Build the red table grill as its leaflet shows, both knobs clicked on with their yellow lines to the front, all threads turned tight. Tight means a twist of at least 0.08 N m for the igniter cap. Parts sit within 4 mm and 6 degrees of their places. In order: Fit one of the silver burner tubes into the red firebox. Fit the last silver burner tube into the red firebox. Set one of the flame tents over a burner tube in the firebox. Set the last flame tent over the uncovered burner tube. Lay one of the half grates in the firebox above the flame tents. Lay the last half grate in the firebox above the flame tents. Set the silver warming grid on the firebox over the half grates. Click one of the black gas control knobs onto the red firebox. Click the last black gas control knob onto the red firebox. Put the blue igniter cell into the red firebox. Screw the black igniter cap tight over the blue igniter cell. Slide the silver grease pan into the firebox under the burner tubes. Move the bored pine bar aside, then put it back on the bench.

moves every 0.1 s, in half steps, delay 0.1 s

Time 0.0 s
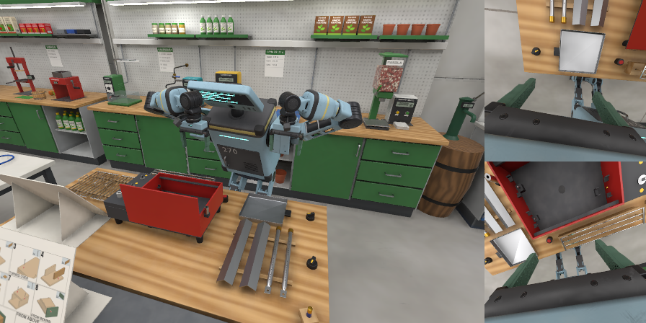C528 R449614499501600500409501542110e394576551 L548614490500600500409500541110e619579512

hold
R502492501e497508493 L500494500
R502478501e495518482 L501480503e502478508
R502460501497500501500e497514476 L501462503497500501500e503460514
R501446503e505502479 L501448503e502446516
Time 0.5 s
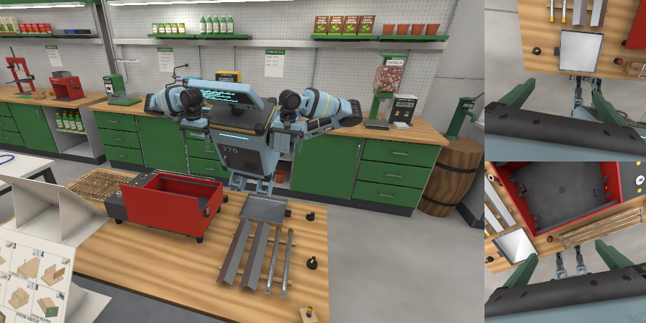C528 R450611499501600499409501542110e394578549 L548610491500600500409500541110e619577512

R501444503499500502500e509488487 L502446501e500442517
R502456501499500502500e510482492 L502456501500500500500e502448516
R502464501e508480498 L502462501e503452514
R500462500e509480501 L500462500499500502500e501450513
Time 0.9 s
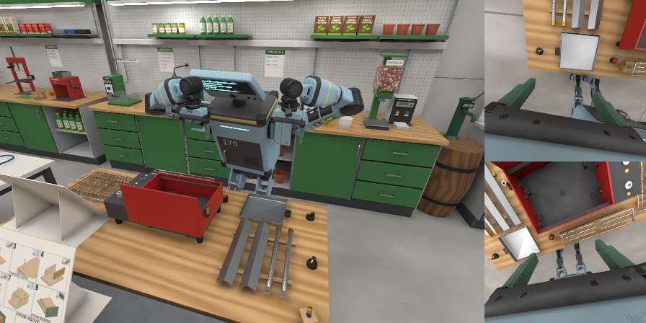C528 R450600500500600498409501542110e395576546 L549600491500600498409501541110e619565516

R498462499e511478502 L500462500e500446514
R499468497e512480503 L498466499500500500500e497442515
R499482497503500499500e511488505 L498480496503500499500e495444511
R497500493504500498500e507504500 L497496493504500498500e493464503
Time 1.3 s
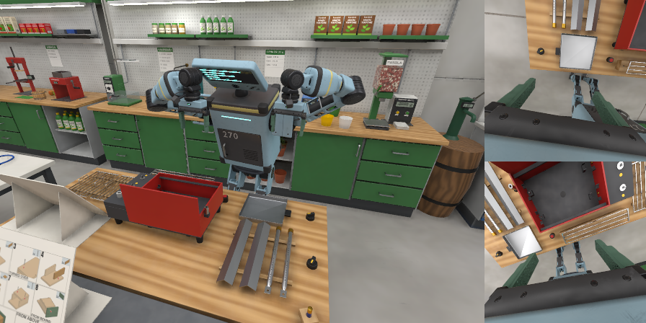C528 R450592500500600498409501542110e397572547 L548592491500600498409500541110e619554519

R497508493e502512497 L499504494
L499506497
hold
R502494504
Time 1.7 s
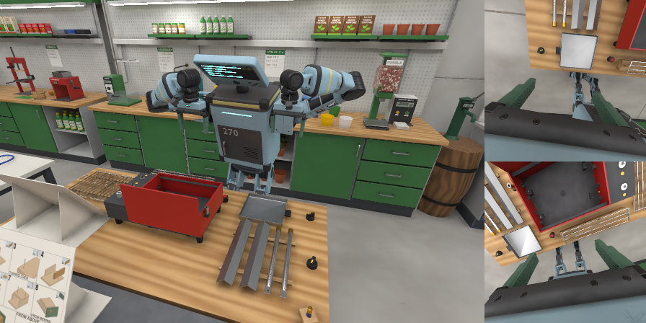C528 R449593499501600500409501542110e398573546 L548592490501600500409500541110e618549519

hold
B501503505
B503508515
B506514528
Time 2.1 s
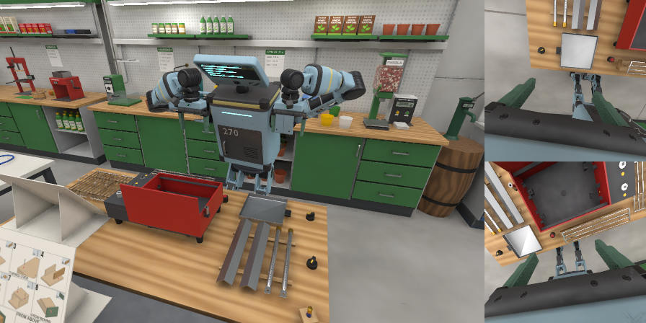C528 R450593498501600500409501541110e399573546 L549592490501600500408501540110e619549519

B508519540
B510524549
B512529557
B513533564
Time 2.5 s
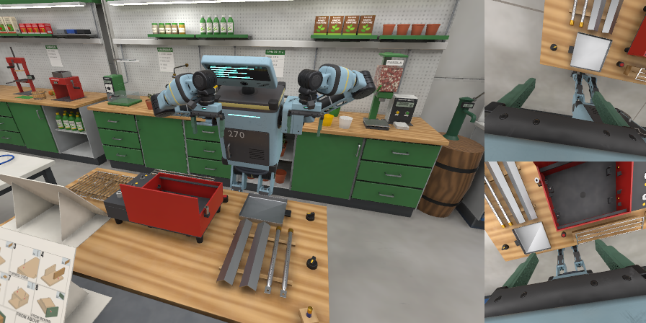C528 R470593485501600500404501529110e410573528 L569592489501600500404501528110e632549526

B513535570
B514536573
B514536573
B514536571
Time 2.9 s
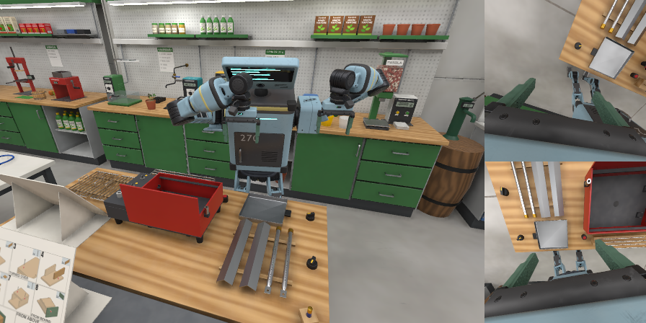C528 R505593468501600500400501509110e437573498 L601592493500600500400500507110e654549542

B513534568
B512532563
B511528556
B509523547
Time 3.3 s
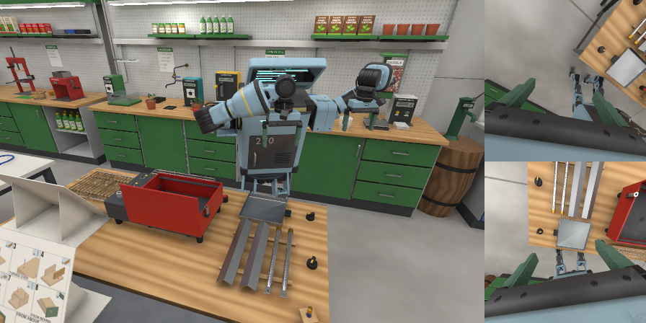C528 R541593459501600500401501489110e469573475 L630592503500600500401500487110e672549563

B507518537
B505513526
B503507514
hold
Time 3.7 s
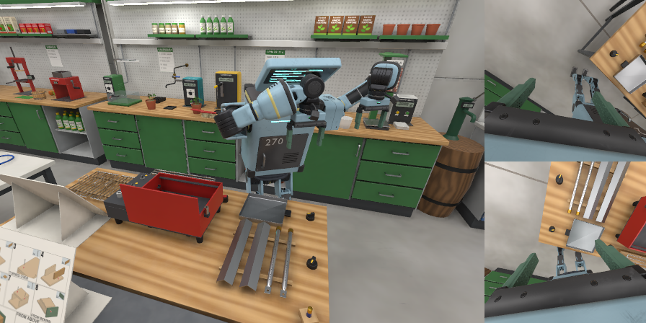C528 R560593458501600500402501479110e489572465 L644592511500600500403500477110e681549576

hold
hold
hold
hold
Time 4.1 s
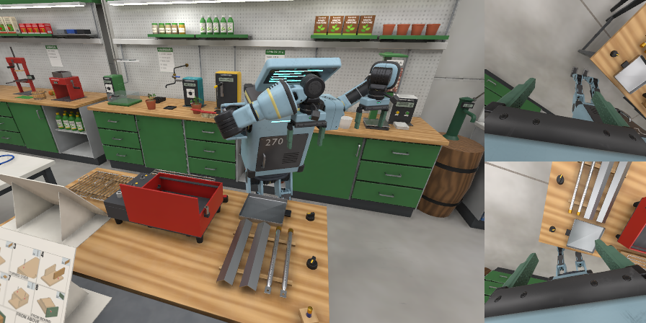C528 R559593458501600500402501478110e490572465 L643592511500600500403501477110e681549577

R501508496500508500460e493492503
R495516489502520501460e484482506
R491528482503538499460e474474509
R491544474506552499460e469474510
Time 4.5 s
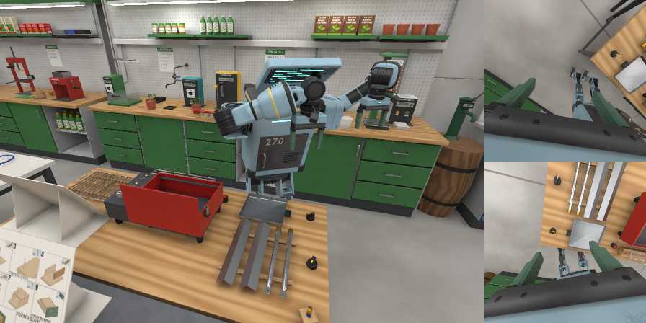C528 R559595456501600501401501489082e489571465 L644592511500600500403500477110e681549577

R491550467506564499460e469472513
R489556463507570497500e475492505
R489556463505572496500e478512497
R489560463505572496500e478526493
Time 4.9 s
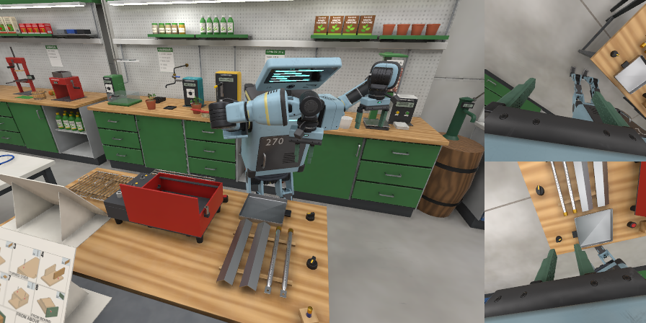C528 R557606449503600505407501537035e483566467 L644592511500600500403500477110e681549577

R490558462503572495500e480524494
R491556460503572495500e480528494
R490558462505572493500e480538491
R490558462503572495500e480534494
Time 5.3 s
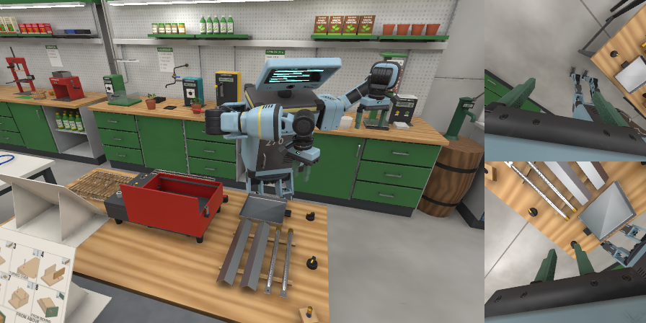C528 R555619441509599505440501580035e479572466 L644592511500600500403500477110e681549577

R490556462502572494500e481526496
R491558460500574493500e482524498
R489560459500574493500e482524498
R489556459500572493500e487522498
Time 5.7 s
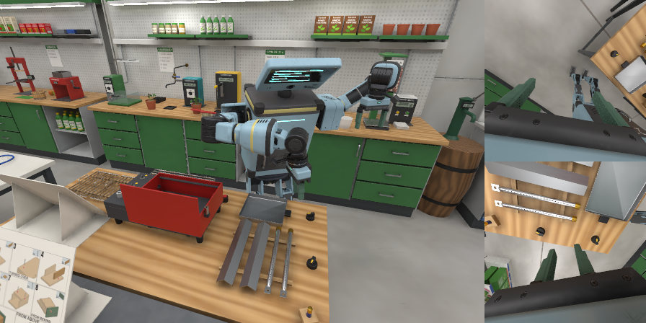C528 R553632432515599500491501600035e475579464 L644592511500600500403500477110e681549577

R489558459500572493500e489522498
R488556458497572493500
R487560459497572493500
R488556458496572495500
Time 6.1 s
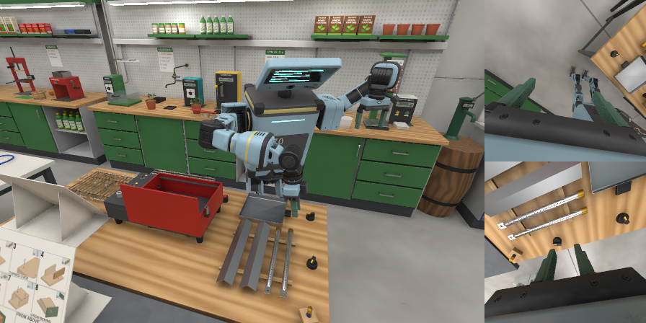C528 R550645423517598491543501590035e472583464 L644592511500600500403500477110e681549577

R488556458496572495500
R488556458493572495500
R485558458493574495500
R485558458493574495500
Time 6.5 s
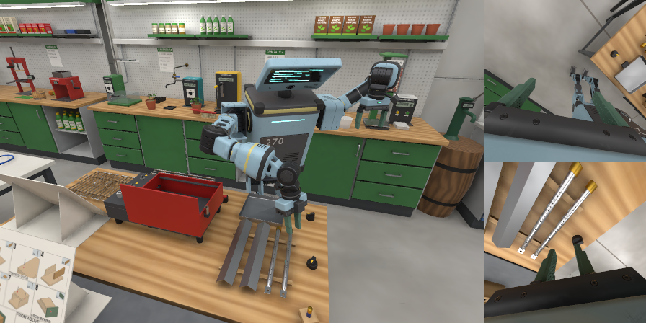C528 R547657414513597479584501555035e474588463 L644592511500600500403500477110e681549577

R484558460494572498500e533520494
R484556460494572498500e539520493
R485552461494568498500
R485550468493560500500
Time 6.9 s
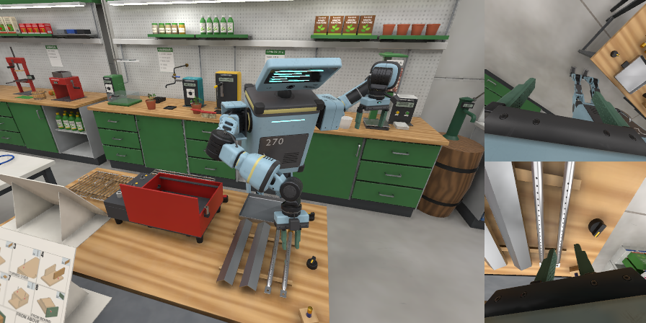C528 R544670405501596471600500503035e481593462 L644592511500600500403500477110e681549577

R490532476494544501500
R493520486497526501500
R497508493498512499500
hold
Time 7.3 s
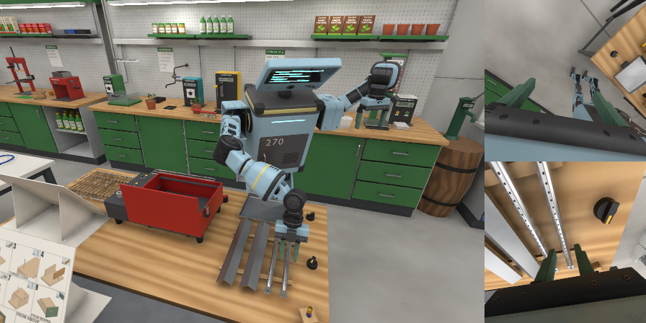C528 R542676400492595470597500475035e487598461 L644592511500600500403500477110e681549577

R500500500
hold
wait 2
R498504499
R498512499
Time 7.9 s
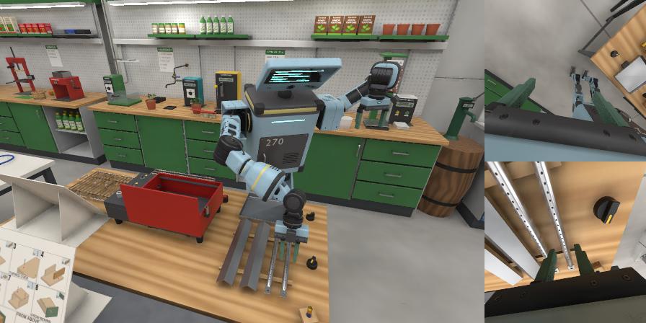C528 R542676400493595469597499475035e487599461 L644592511500600500403500477110e681550577

R498522496502502501500
R498530496
R498534496
R498532496
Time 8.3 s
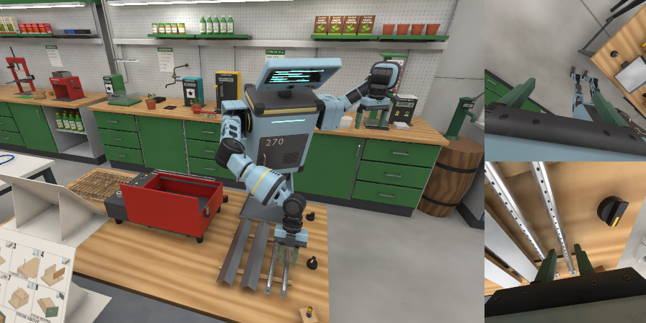C528 R541682400492595470596500474035e489601461 L644592511500600500403500477110e681550577

R499522497
R501516498
R499508497
hold
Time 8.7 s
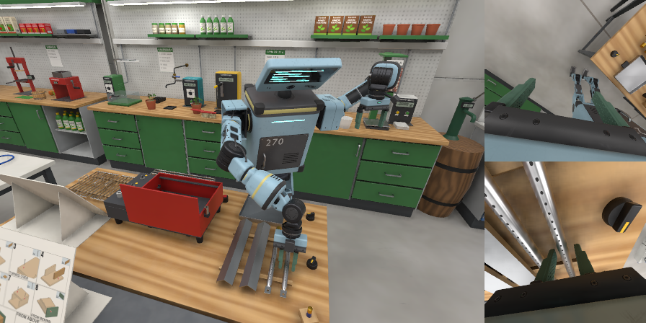C528 R541686399492595470596500474035e490605461 L644592511500600500403500477110e681549577

hold
R499500502501500498465
hold
R500500500
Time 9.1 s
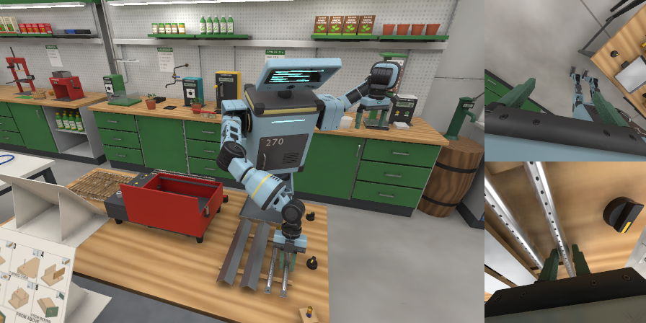C528 R541686399492595470596500474019e490605461 L644592511500600500403500477110e681550577

hold
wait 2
R500486500
R500470500
R494446505500496500500
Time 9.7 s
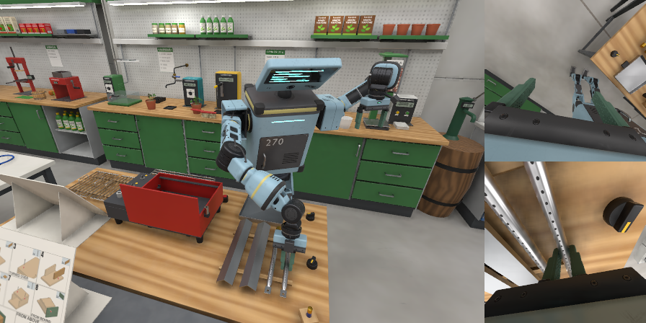C528 R541686399492595470597500474017e490605461 L644592511500600500403500477110e681550576

R484432516500492500500
R461422532500484500500
R443420548503474499500e401436517
R429424561501468498500
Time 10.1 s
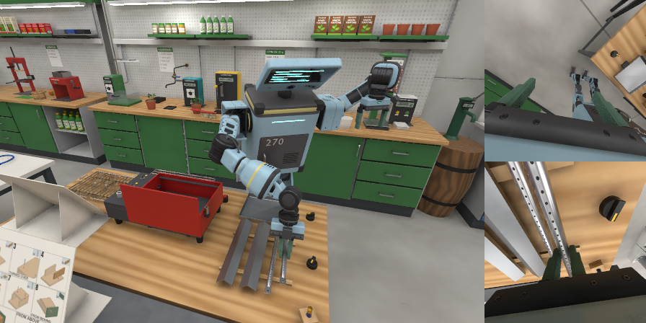C528 R537672402494595469598499480017e480596461 L644592511500600500403500477110e681550577

R423430566501466498500
R420442571503464499500
R419446573503462499500
R416452573503460499500
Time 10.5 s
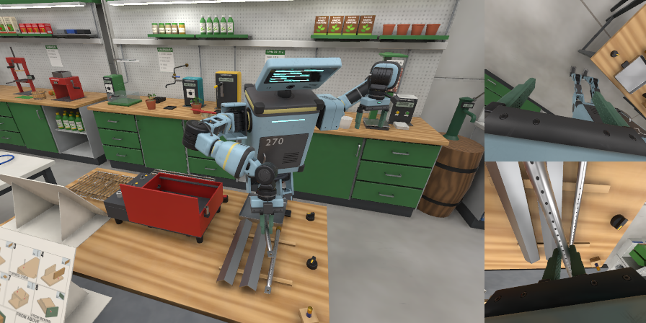C528 R521657416503595469600499506017e454585470 L644592511500600500403500477110e681549577

R413456574501460498500
R412462576501460498500e395504593
R411468577503460499500
R410474579504458498500
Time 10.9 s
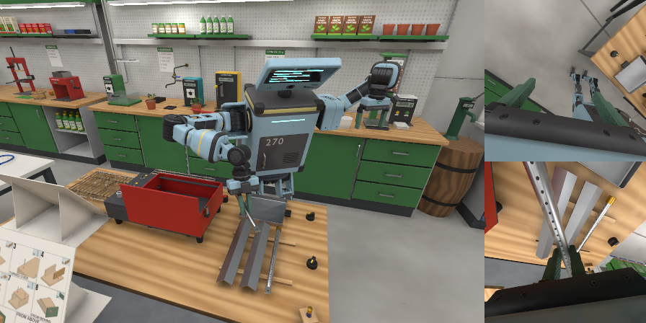C528 R502647432513595471594498535017e430585488 L644592511500600500403500477110e681549577

R410478579504458498500
R407486579503458499500
R407492579503456499500
R407496579503456499500
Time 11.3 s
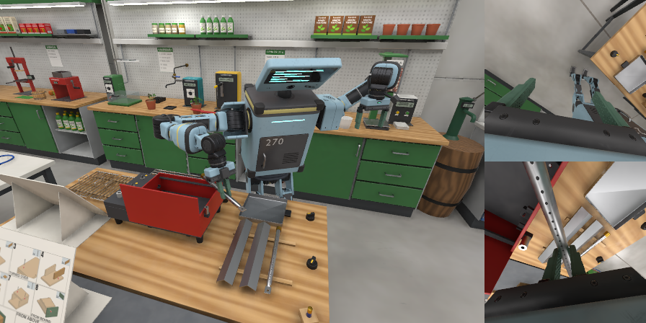C528 R483642448522595478579497562017e413593512 L644592511500600500403500477110e681549577

R404502580503458499500
R404510580503458499500e489560616
R405518578503456499500e498556603
R413522571503460499500e505546588
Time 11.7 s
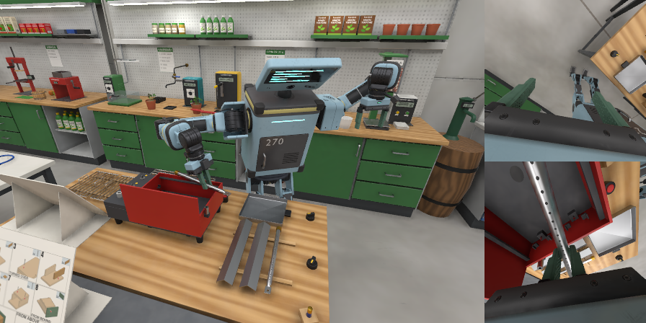C528 R462643466528595486555496583017e407605538 L644592511500600500403500477110e681549577

R423522564503464499500e510534574
R445518545502474501500
R466512528502484501500
R484506513
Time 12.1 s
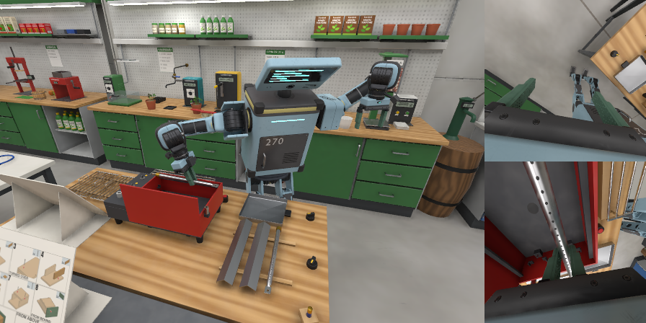C528 R447647479531595494532495595017e409613554 L643592511500600500403500477110e681549577

R492502504
hold
hold
R499506502
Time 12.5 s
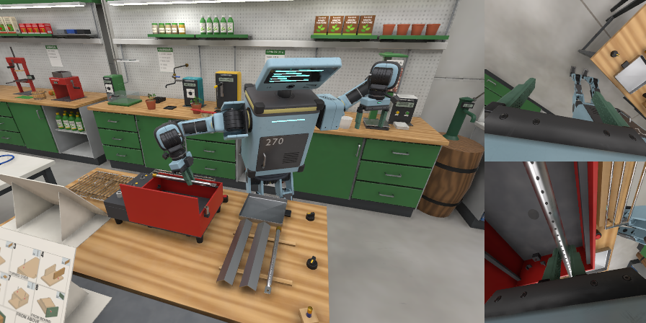C528 R444648480531595496529494595017e409614556 L644592511500600500403500477110e681549577

R497514501501498503500
R497526501
R496538499
R497552501e503512509
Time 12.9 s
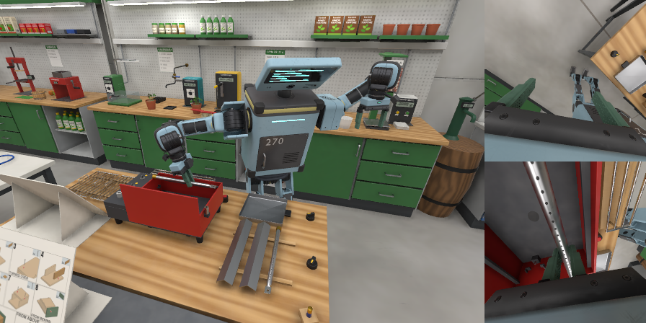C528 R444651481530595497528494596017e409613556 L644592511500600500403500477110e681549577

R500560500
R500556500
R500546500
R500534500
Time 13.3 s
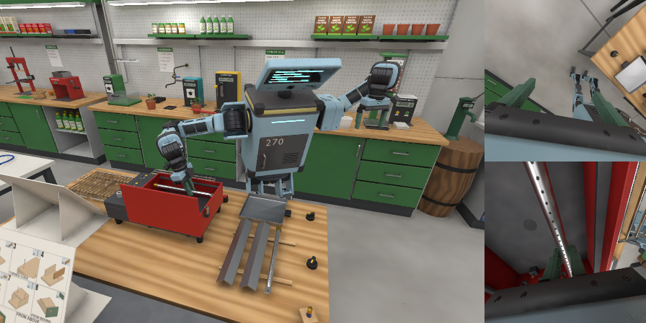C528 R444663480530595497528494596017e409615558 L644592511500600500403500477110e681550577

R500520500
R500508500
hold
hold
